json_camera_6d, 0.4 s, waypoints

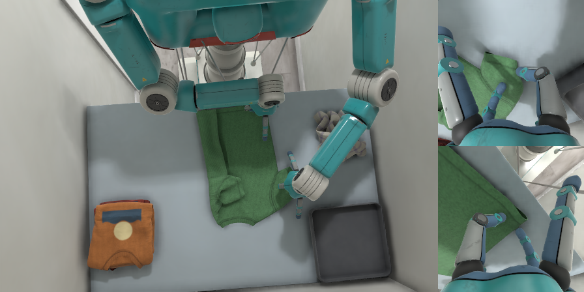R 133 -117 1129, -1 13 99, 99 -10 2, 28, tips 0 -21 123, 92 0 112, 0 21 123, -97 0 108. L 230 120 1097, 1 13 99, 99 -11 1, 28, tips 0 21 123, 96 0 108, 0 -21 123, -96 0 109. Base. Camera 1932, 0 -13 -99
{"right": {"position": [0.133, -0.117, 1.129], "rotation": [-0.104, -0.986, 0.129, 0.995, -0.102, 0.020], "gripper": 0.028, "thumb": [0.000, -0.021, 0.123], "index": [0.092, 0.000, 0.112], "middle": [0.000, 0.021, 0.123], "ring": [-0.097, 0.000, 0.108]}, "left": {"position": [0.230, 0.120, 1.097], "rotation": [-0.108, -0.985, 0.133, 0.994, -0.108, 0.005], "gripper": 0.028, "thumb": [0.000, 0.021, 0.123], "index": [0.096, 0.000, 0.108], "middle": [0.000, -0.021, 0.123], "ring": [-0.096, 0.000, 0.109]}, "base": [0.000, 0.000, 0.000]}

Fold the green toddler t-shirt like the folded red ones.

{"right": {"position": [0.135, -0.117, 1.141], "rotation": [-0.105, -0.986, 0.128, 0.994, -0.103, 0.018], "gripper": 0.028, "thumb": [0.000, -0.021, 0.123], "index": [0.096, 0.000, 0.108], "middle": [0.000, 0.021, 0.123], "ring": [-0.097, 0.000, 0.109]}, "left": {"position": [0.231, 0.122, 1.111], "rotation": [-0.108, -0.985, 0.135, 0.994, -0.108, 0.004], "gripper": 0.028, "thumb": [0.000, 0.021, 0.123], "index": [0.097, 0.000, 0.108], "middle": [0.000, -0.020, 0.123], "ring": [-0.095, 0.000, 0.109]}, "base": [0.000, 0.000, 0.000]}
